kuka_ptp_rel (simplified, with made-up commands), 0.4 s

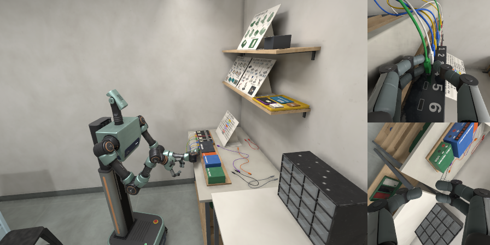R joints 23 -4 126 26 -110 -47, 541 -118 1056, 53 47 -71, 22 73 65, 21, tips 0 -19 130, 12 19 131, -12 19 131. L joints 21 2 66 -75 -89 -93, 530 486 867, -1 98 -22, 9 22 97, 15, tips 0 17 145, 12 -16 146, -12 -16 146. Torso joints 701. Base. Camera 875 -1149 1800, -26 90 -35, 97 24 -8

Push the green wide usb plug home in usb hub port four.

R: PTP_REL {A1 0.02, A2 0.05, A3 -0.12, A4 0.04, A5 0.07, A6 0.00}
L: PTP_REL {A1 -2.23, A2 0.24, A3 2.66, A4 -0.40, A5 2.22, A6 0.90}
L: GRIP(14.8)
L: SET_thumb({thumb_x 0.0, thumb_y -0.9, thumb_z 0.7})
L: SET_middle({middle_x 0.0, middle_y 0.9, middle_z 1.1})
